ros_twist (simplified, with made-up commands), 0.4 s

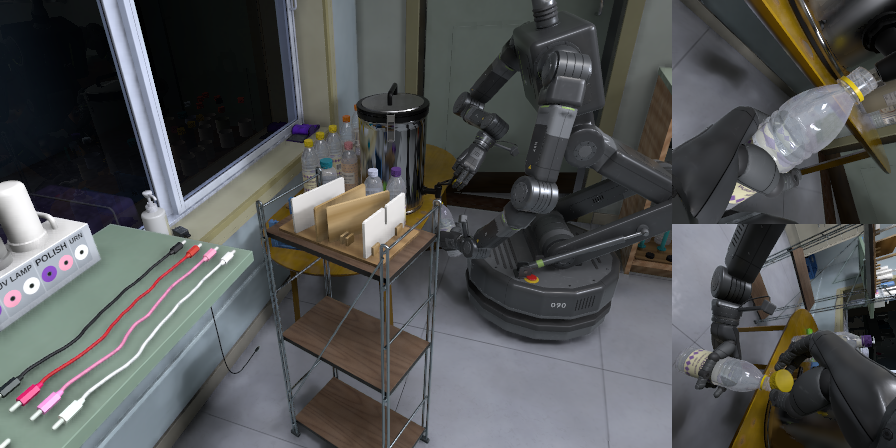R 327 38 538, 48 -15 -86, 30 95 0, 24, tips 15 27 124, 24 65 125, 6 67 126, -10 43 56, -22 42 51. L 348 19 353, -17 -98 -11, -93 12 34, 27, tips 17 -22 124, 24 -73 128, 5 -54 117, -13 -56 118, -28 -91 108. Base. Camera 519 1562 1278, 14 -85 -51, -99 -12 -6

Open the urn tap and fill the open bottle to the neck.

right_twist: {linear: {x: 0.000, y: 0.000, z: 0.000}, angular: {x: 0.00, y: 0.00, z: 0.00}}
right_gripper: {position: 0.008}
right_thumb: {thumb_x: 0.000, thumb_y: 0.000, thumb_z: 0.000}
right_index: {index_x: 0.000, index_y: 0.000, index_z: 0.000}
right_middle: {middle_x: 0.000, middle_y: 0.000, middle_z: 0.000}
right_ring: {ring_x: 0.000, ring_y: 0.000, ring_z: 0.000}
right_little: {little_x: 0.000, little_y: 0.000, little_z: 0.000}
left_twist: {linear: {x: 0.000, y: 0.000, z: 0.000}, angular: {x: 0.00, y: 0.00, z: 0.00}}
left_gripper: {position: 0.011}
left_thumb: {thumb_x: 0.000, thumb_y: 0.000, thumb_z: 0.000}
left_index: {index_x: 0.000, index_y: 0.000, index_z: 0.000}
left_middle: {middle_x: 0.000, middle_y: 0.000, middle_z: 0.000}
left_ring: {ring_x: 0.000, ring_y: 0.000, ring_z: 0.000}
left_little: {little_x: 0.000, little_y: 0.000, little_z: 0.000}
cmd_vel: {linear: {x: 0.000, y: 0.000}, angular: {z: 0.000}}
